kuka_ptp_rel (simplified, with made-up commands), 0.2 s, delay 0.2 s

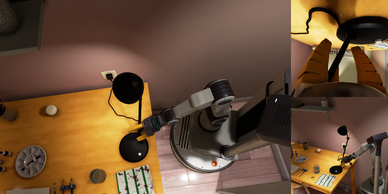R joints -26 7 133 -14 -24, 484 208 819, 74 36 -57, -61 72 -33, 62. Torso joints 207. Camera 304 413 1910, 14 -36 -92, -97 -23 -6

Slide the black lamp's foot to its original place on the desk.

PTP_REL {A1 -0.38, A2 -6.09, A3 0.09, A4 8.14, A5 0.17}
GRIP(61.5)
